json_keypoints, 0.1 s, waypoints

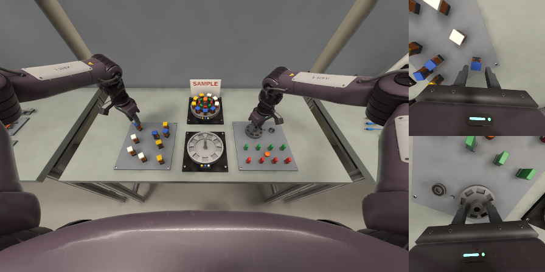R 570 -266 37, -1 -1 -100, -49 87 0, 44. L 590 354 72, 0 0 -100, 52 85 0, 39. Base. Head 0 55. Camera 129 1 609, 56 0 -83, 0 -100 0
{"right": {"points": [570.9, -265.6, 157.2, 585.8, -294.1, 37.2, 554.3, -238.3, 37.1]}, "left": {"points": [590.1, 354.5, 191.7, 605.7, 379.5, 71.7, 574.8, 328.9, 71.7]}, "base": [0.0, 0.0, 0.000], "head": [0.000, 0.967]}

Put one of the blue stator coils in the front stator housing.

{"right": {"points": [570.7, -267.0, 157.0, 575.5, -276.6, 36.9, 563.8, -255.5, 37.2]}, "left": {"points": [590.8, 354.2, 191.7, 605.6, 379.3, 71.5, 574.7, 328.7, 71.8]}, "base": [-0.2, -0.2, 0.000], "head": [0.016, 0.967]}
